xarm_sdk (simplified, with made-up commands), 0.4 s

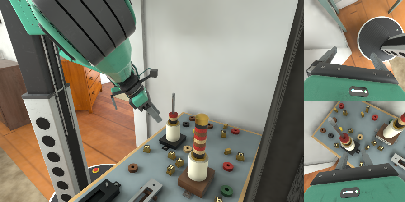R 399 -145 927, 56 12 -82, 21 -98 1, 45. L 165 264 777, 29 -28 -92, -88 -46 -14, 110. Base. Camera 451 -747 1254, -11 91 -40, 99 10 -3
right.set_servo_cartesian([399.4, -145.4, 927.2, 179.6, -35.1, 12.4])
right.set_gripper_position(348)
left.set_servo_cartesian([165.2, 264.1, 777.1, -171.5, -22.3, -65.6])
left.set_gripper_position(850)
base.move(0.0, 0.0, 0.0)

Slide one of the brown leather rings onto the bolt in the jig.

right.set_servo_cartesian([348.1, -220.1, 885.0, 179.4, -34.1, 5.5])
left.set_servo_cartesian([165.7, 264.2, 777.0, -171.5, -22.3, -65.6])
